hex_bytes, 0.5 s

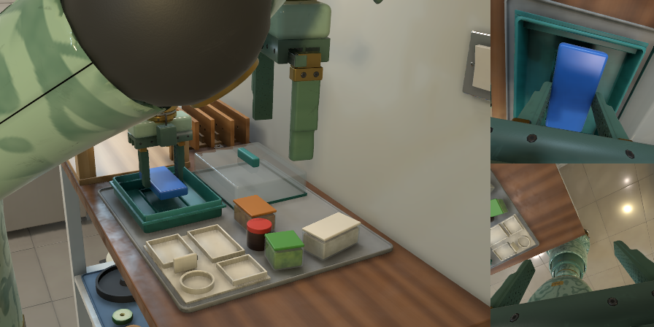R 36 180 544, 0 100 0, 26 0 -97, 110. L -152 449 1031, 1 100 -2, 88 0 47, 55. Base. Camera 503, 0 38 93, 100 -1 0

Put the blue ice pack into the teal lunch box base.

8008008008008008000008117EC86A800800800EA5800800800
